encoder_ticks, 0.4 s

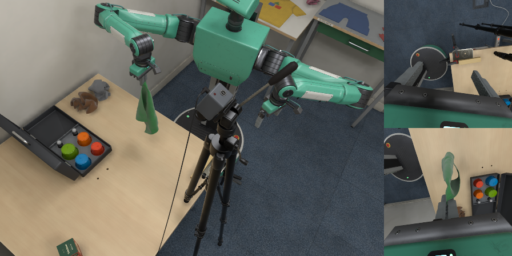R joints 113 49 -87 107 -69 105 -19, 517 -233 460, 0 -1 -100, 99 -17 0, 2. L joints 131 68 -103 125 -63 102 -60, 409 319 441, -1 -1 -100, 89 -46 0, 110. Torso joints 620. Base. Camera 1292 260 1418, -56 -17 -81, -43 90 11
3334,2600,1058,3267,1261,3240,1834,2,3539,2826,874,3470,1331,3205,1370,110,620,0,0,2048

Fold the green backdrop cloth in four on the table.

3334,2614,1062,3278,1263,3245,1822,0,3499,2798,884,3482,1346,3118,1431,99,620,0,0,2048
